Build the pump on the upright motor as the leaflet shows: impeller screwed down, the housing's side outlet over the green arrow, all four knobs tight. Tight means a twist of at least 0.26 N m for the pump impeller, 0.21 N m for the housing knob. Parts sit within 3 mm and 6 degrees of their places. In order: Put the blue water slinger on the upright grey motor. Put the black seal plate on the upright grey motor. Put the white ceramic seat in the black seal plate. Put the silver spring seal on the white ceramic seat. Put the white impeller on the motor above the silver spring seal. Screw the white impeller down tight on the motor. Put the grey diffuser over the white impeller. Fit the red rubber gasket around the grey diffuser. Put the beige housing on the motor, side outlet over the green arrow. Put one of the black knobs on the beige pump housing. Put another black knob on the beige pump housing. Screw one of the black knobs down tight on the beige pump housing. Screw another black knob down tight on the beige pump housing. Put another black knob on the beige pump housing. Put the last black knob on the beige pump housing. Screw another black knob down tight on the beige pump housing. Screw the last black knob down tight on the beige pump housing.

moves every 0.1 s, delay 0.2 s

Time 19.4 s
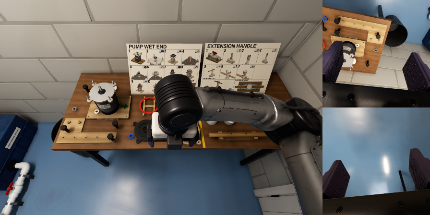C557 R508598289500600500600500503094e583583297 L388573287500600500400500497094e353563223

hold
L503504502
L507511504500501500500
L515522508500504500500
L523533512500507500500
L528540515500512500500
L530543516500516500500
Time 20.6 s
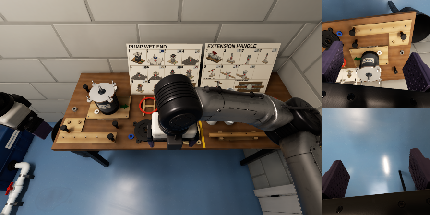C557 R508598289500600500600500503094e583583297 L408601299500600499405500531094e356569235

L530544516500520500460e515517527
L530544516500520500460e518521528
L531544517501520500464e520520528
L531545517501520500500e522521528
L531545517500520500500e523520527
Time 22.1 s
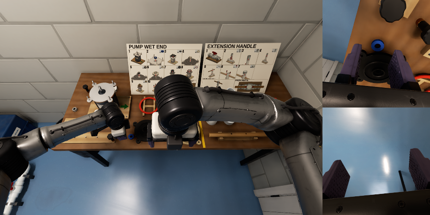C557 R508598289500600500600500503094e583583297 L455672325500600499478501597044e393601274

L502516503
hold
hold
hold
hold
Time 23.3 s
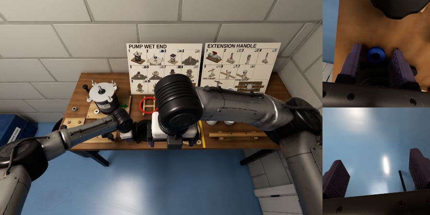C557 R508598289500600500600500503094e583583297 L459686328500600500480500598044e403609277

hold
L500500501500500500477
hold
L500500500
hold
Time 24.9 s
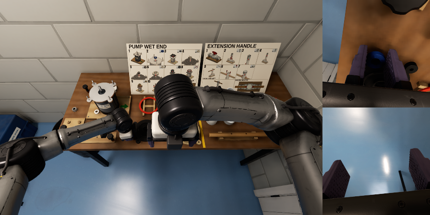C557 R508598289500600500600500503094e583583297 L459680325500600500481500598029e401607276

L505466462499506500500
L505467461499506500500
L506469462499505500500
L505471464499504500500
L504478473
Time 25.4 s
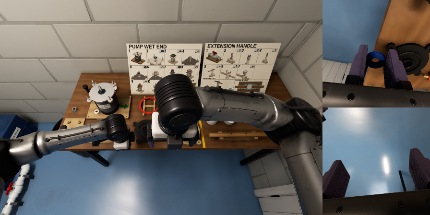C557 R508598289500600500600500503094e583583297 L462663307500600500491500600029e390599273

L502486483
L501494492
L501498497500501500500
hold
L500500500
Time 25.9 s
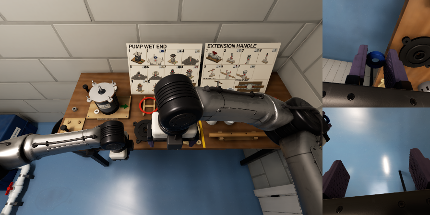C557 R508598289500600500600500503094e583583297 L463654297500600500493500600029e386596271

hold
R500496500e500496500 L500496500e500494500
R500489500e500489500 L500489500e500488501
R500481500e500482500 L500482501e500482501
R500476500e499478501 L500476501e500479500
R500473500e499475501 L500473500e500476500
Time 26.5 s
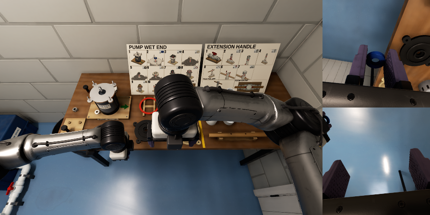C557 R508598289500600500600500503094e583583297 L463654297500600500494500600029e387596272

R500477500e500477500 L500476500e500477500
R500478500e500477500 L500478500e500477500
R500478500e500477500 L500478500e500477500
R500477500e500477500 L500477500e500477500
R500479500e500479500 L500479500e500478500
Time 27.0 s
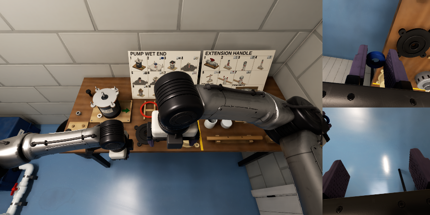C557 R508596289500600500600500503094e583582297 L463653297500600500494500600029e386595272

R500479500e500479500 L500479500e500479500
R500480500e500480500 L500480500e500480500
R500483500e501482499 L500483500e500481500
R500490500e501488499 L500490500e501486499
hold
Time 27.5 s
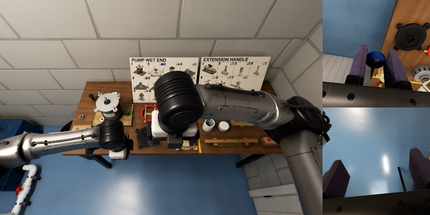C557 R508596289500600500600500503094e583582297 L463653297500600500494500600029e386595272

hold
hold
hold
hold
B502500501
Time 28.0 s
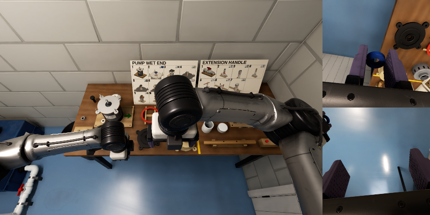C557 R508598289500600500600500503094e583584297 L463655297500600500494500600029e387596272

B509500505
B519500511
B529499518
B538499523
B547499528
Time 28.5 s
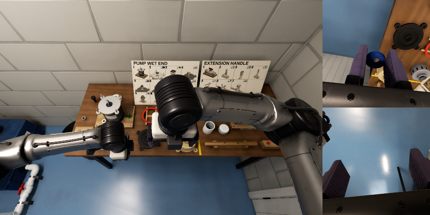C557 R508598289500600500600500503094e583583297 L463655296500600500494500600029e387596272

B554497532
B560495536
B565493539
B568491542
B569489543
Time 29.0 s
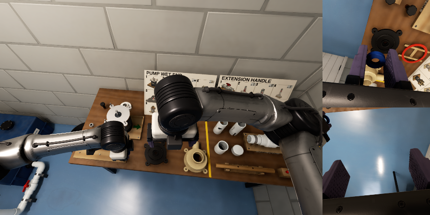C557 R508598289500600500600500503094e583583297 L463655297500600500494500600029e387596271

B569487543
B567485543
B564484542
B560483539
B554482536
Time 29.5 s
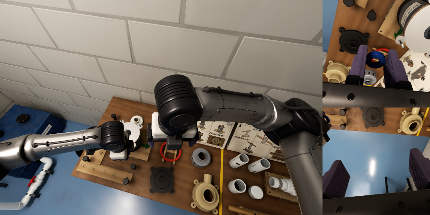C557 R508598289500600500600500503094e583584296 L463655297500600500494500600029e387596271

B548483532
B540485528
B532487523
B524489518
B516493512
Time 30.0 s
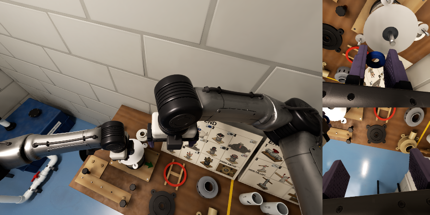C557 R508598290500600500600500503094e583584296 L463655297500600500494500600029e387596271

B508497505
hold
hold
hold
hold
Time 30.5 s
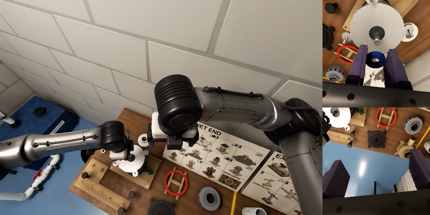C557 R508598289500600500600500503094e583584296 L463655297500600500494500600029e387596271

L500502501500497500500
L501506501500493500500
L502510502500486500500
L502512503500482500500
L501512502500487500500
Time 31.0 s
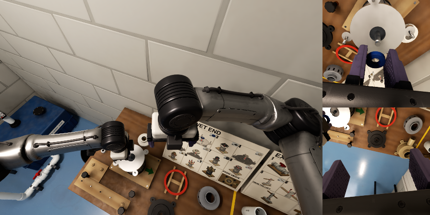C557 R508598289500600500600500503094e583583297 L463656297500600500490500599029e387597271

L500510501
L500506500
L500503500
hold
hold
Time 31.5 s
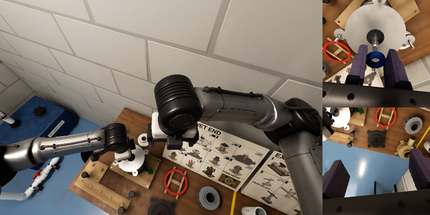C557 R508598289500600500600500503094e583583297 L464661298500600500473500596029e388601271

L500505500
L500511500500500499500
L501514499
L500513500
L500511500501500500500
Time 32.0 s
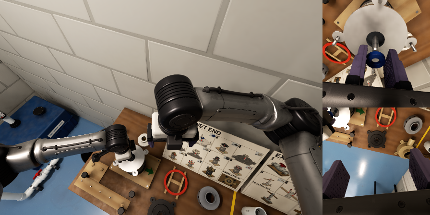C557 R508598289500600500600500503094e583583297 L464664298501600500473501596029e388602270

L500511500
L500514500
L500517500
L500518500
L500516500
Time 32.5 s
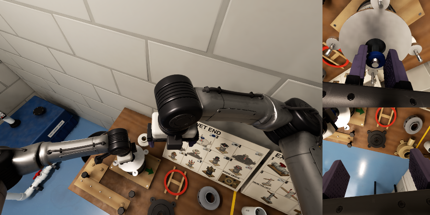C557 R508598289500600500600500503094e583583297 L464671298501600500473500596029e389605269

L500512500
L500508500
hold
hold
hold
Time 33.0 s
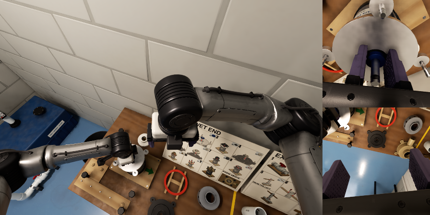C557 R508598289500600500600500503094e583583297 L464678298501600500473500596029e391609268

L500500500500500500515
L500500500500500500510
hold
hold
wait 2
L500496500
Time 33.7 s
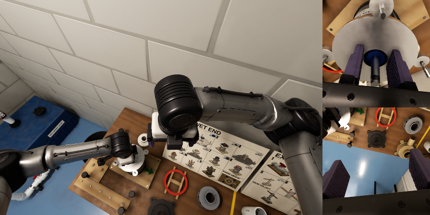C557 R508598289500600500600500503094e583583297 L464678298501600500473500596039e391609268

L500489500
L501478499
L502466496500499500500e495483505
L507460489500498500500e496483506
L514460478500496500500e501487507
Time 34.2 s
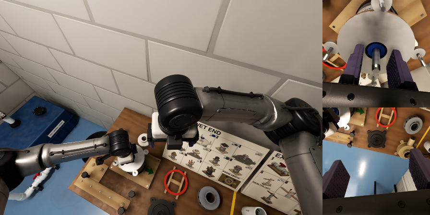C557 R508598289500600500600500503094e583583297 L464671297501600500473500596039e390607269

L522470467499495500507
L527484460499494500500
L528502458499494500500
L528516458500494500500
L526527460500494500500
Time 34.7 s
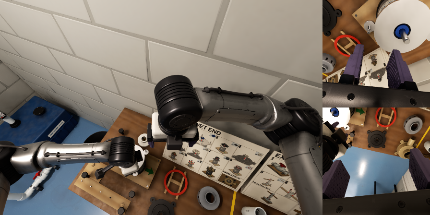C557 R508599289500600500600500503094e583584296 L474657283501600500465500594039e392603272

L524532463499494500500
L523536465499494500500
L522537467500494500500
L521538467500494500500e524532487
L520539468500494500500e523530486
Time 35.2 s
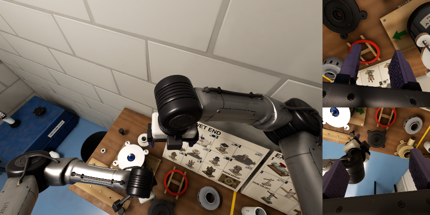C557 R508598289500600500600500503094e583584296 L487672264500600500455500589046e404619271

L520540469500494500500
L520541470500494500500
L518542472500494500500
L515542476500496499500
L510537483500498499500
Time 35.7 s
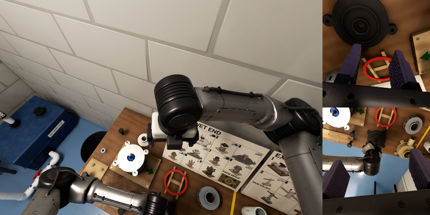C557 R508598289500600500600500503094e583583297 L498693248500600500445500584046e417635263

L505528492
L502516498500500500500
L500507500
hold
hold
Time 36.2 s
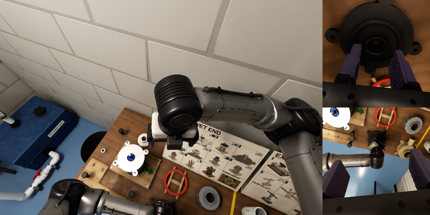C557 R508598289500600500600500503094e583583297 L502707242500600500443500582046e423644254

hold
L500504500e501499502
L499508500
L499512500
L499513499
L500512499
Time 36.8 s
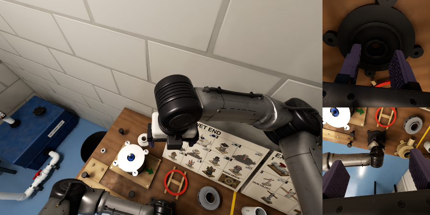C557 R508598289500600500600500503094e583583296 L501710242500600500443500582046e423644255

L501510500501500500483
hold
L500502500
hold
hold
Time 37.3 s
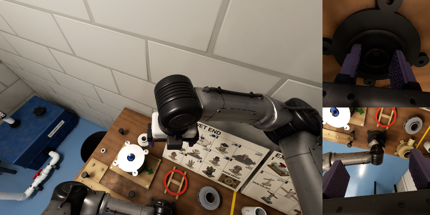C557 R508598289500600500600500503094e583583297 L501715242500600501443499582045e424645253

hold
L499498500
L499491500
L499481501500499500500
L494467504500495500500
L486456508500491500500e480487510
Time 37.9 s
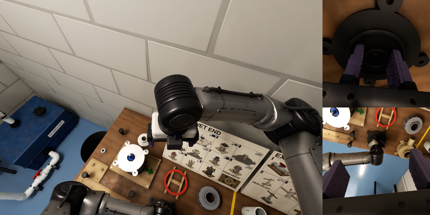C557 R508598289500600500600500503094e583583297 L501713242500600501443500582038e423645253

L478451512500485500500e473484509
L474450514500479500500
L472452515499476500500
L470453515499476501500
L470454516500476501500
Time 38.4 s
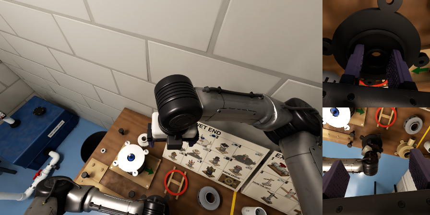C557 R508598289500600500600500503094e583583296 L493692246500600501427500568038e412639256

L470454518500476500500e471481500
L470455521500475500500e471478502
L470457525500475501500
L474461531500476501500
L477465538500476500500
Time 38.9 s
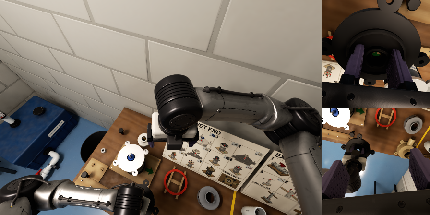C557 R508598289500600500600500503094e583583297 L478667255500600500405500531038e396629255

L482473546500476500500
L487482552500476500500
L494493556501477500500
L498502556501478500500
L500513550501484500500e511499511
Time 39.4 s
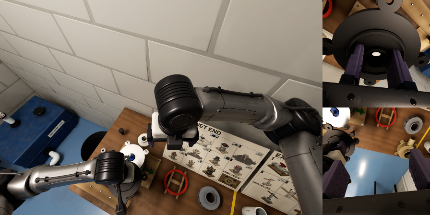C557 R508598289500600500600500503094e583583297 L466651275500600499401500487038e388620258

L500522542500490500500e510501508
L499525525
L500522509
L500514500
hold
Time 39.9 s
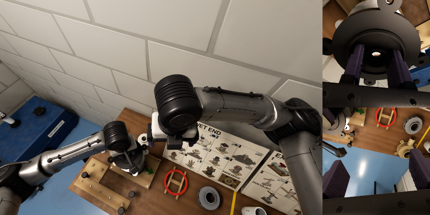C557 R508598289500600500600500503094e583583296 L465658298500600499407500463038e392620262

hold
hold
L501504499501500501500
L501508499
L501509500501501500500
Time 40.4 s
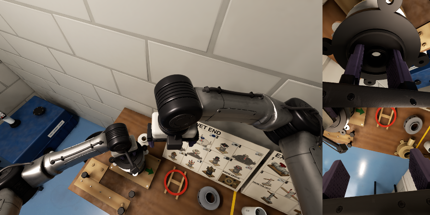C557 R508598289500600500600500503094e583583297 L465662298500600500407500463038e393621261

L500508501
L500509500
L500510499
L501511499
L500511500
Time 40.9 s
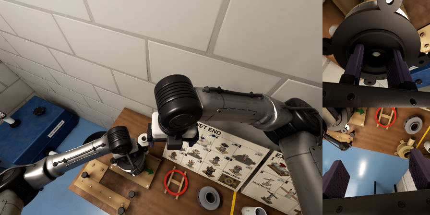C557 R508598289500600500600500503094e583583297 L465667298499600501407500464038e393622260

L500513501
L500514501
L500511500
L500507500
hold
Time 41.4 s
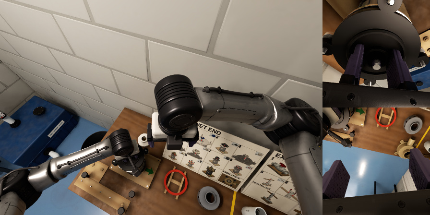C557 R508598289500600500600500503094e583583297 L466673298499600501407500464038e394625258

hold
hold
L500501500500500500514
L500501500500500500507
hold
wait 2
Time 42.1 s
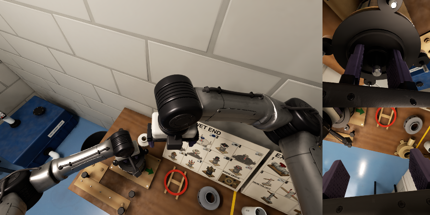C557 R508598289500600500600500503094e583583297 L466675298499600501407500464041e395626258

hold
L500495500
L500487500
L494476500500496497500
L484466499500491492500
L471467497499484485500e461482477
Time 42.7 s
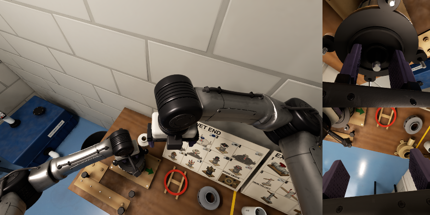C557 R508598289500600500600500503094e583583297 L466672298500600501407500464045e394625258

L460477496497477479500
L453488495495473475500
L451497495492473473500
L455508496490474473495
L463522497488475473500
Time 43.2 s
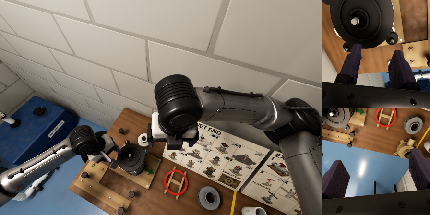C557 R508598289500600500600500503094e583583297 L448660296532595503430525433045e375617243

L477536497485476473500
L492546498483477473505
L507550500481479473500
L516550501479481473500
L520548500480485475500
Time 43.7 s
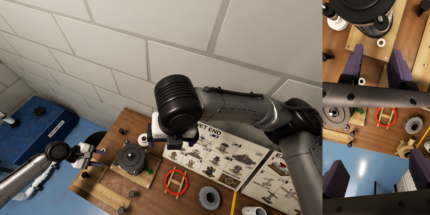C557 R508598289500600500600500503094e583583297 L435675295572569504480526406040e366616224

L521547501483489480500
L519541501488493487500
L515530501495497494500
L508518500499499499500
hold
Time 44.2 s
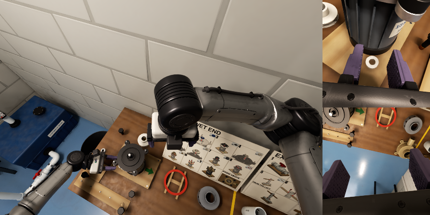C557 R508598289500600500600500503094e583583297 L444699295591541506506500400040e384637224

hold
hold
L502504501
L503508501
L505511501
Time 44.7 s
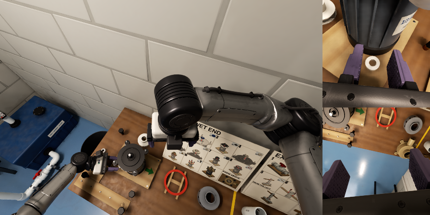C557 R508598289500600500600500503094e583583297 L445702295591541506507500400040e388640225

L505512501501500500500
L505511500
L504509500500500500479
L502505500
hold
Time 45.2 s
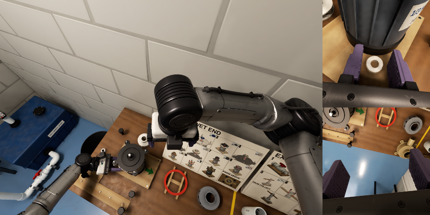C557 R508598289500600500600500503094e583583297 L448707296591541506507500400040e392643226

hold
hold
hold
L499499500
L497492500
L493483500500501501500
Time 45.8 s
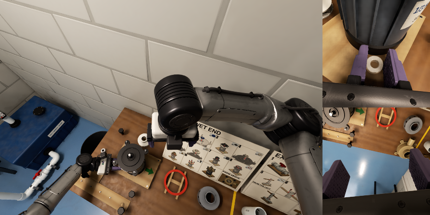C557 R508598289500600500600500503094e583583297 L448708296591541506507500400027e393643227

L486469499501504502500e474481498
L481456498501509503500
L477448497501514505500
L478447496501518506500
L480446496500520505500
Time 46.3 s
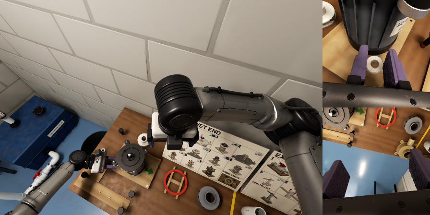C557 R508598289500600500600500503094e583583297 L443696295590543501501501400027e384636226

L482444496500521504500
L488443497499521502500
L498444499498521500500
L517452502498521498500
L535463504498522497500
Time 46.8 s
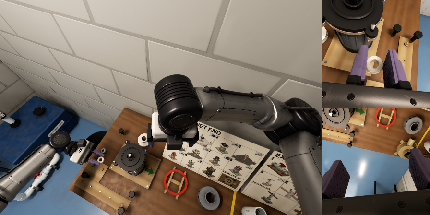C557 R508598289500600500600500503094e583583297 L434668293581551472467501405027e372621231

L549479505497521496500
L555492505496520495500
L555501505496516495500
L550506505497511496500
L534512504499506498500
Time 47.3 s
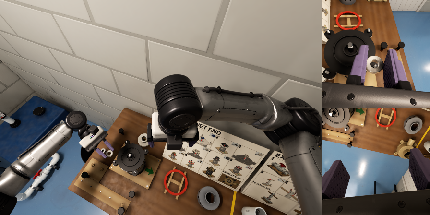C557 R508598289500600500600500503094e583583297 L451652295568545442435499424027e384623249

L517515502
L505511501
hold
hold
hold
